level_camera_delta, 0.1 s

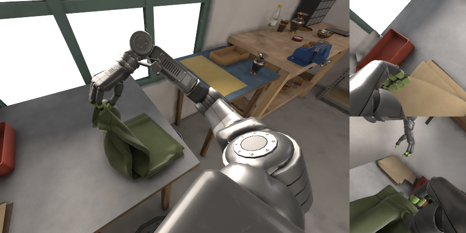R -196 348 340, -23 94 -23, -66 -33 -67, 0, tips 16 47 120, 16 63 126, 3 60 125, -13 55 121, -28 57 109. L -492 405 -58, 0 100 0, 31 0 -95, 62, tips 15 -9 125, 21 -85 126, 4 -86 125, -12 -86 122, -28 -88 109. Base. Head -48 45. Camera 556, 4 74 67, 100 -6 0

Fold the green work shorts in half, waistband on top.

R475500474506500494500t504527484i503476490m501489495r500500500l500501500 L500500500500500500501t500501500i501500500m500500500r500499500l500499500 B500500500
